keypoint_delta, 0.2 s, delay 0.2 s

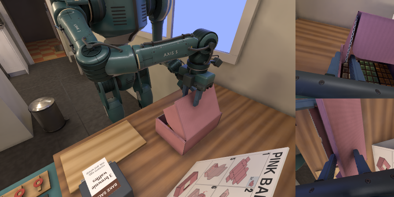R 151 322 413, -2 100 0, 61 1 -79, 41. L 246 383 522, 55 38 -74, -81 1 -59, 22. Base. Camera 514, -2 60 80, 100 3 0

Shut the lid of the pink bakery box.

R482514522523506470517490478 L466478545 B500500500
